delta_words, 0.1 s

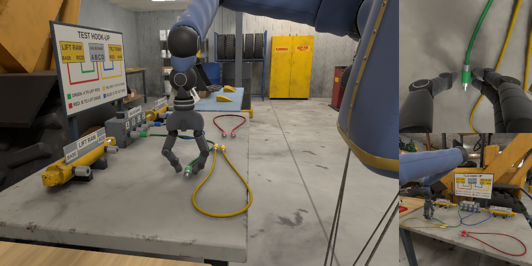R -44 325 792, 1 100 0, 100 -1 -3, 29, tips 0 -26 177, 15 25 178, -15 25 178. Base. Camera 354, -1 27 96, 100 2 0

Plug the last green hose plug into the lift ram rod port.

R down 7 tipaway 0 close 1t500500500i500500500m500500500
